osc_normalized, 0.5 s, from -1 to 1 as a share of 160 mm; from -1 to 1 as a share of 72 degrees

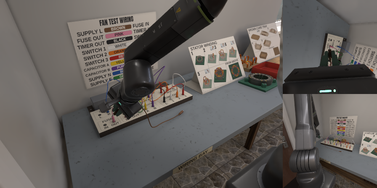R 505 308 999, 64 15 -75, 70 29 65, 11. Base. Camera 29 431 1335, 78 -38 -49, -48 -88 -9

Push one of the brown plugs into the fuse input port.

[0.513, 0.242, -0.190, -0.580, 0.046, 0.237, 1.00, 0.000, 0.000, 0.000]
